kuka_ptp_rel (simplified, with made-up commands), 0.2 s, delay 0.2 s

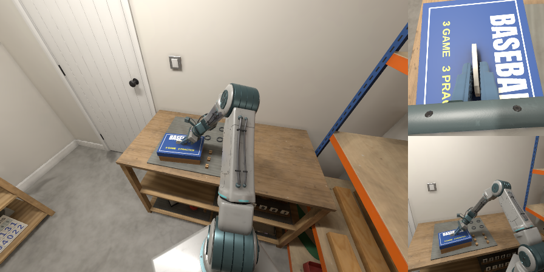R joints 37 47 19 98 -129 -39 -121, 642 -84 110, 40 57 -72, 82 -58 0, 10. Torso joints 519. Base. Head -28 42. Camera -3 111 757, 66 -34 -67, -47 -89 0

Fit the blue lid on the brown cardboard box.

PTP_REL {A1 -0.18, A2 -1.10, A3 -0.24, A4 0.11, A5 -0.23, A6 -0.70, A7 0.88}
GRIP(26.2)
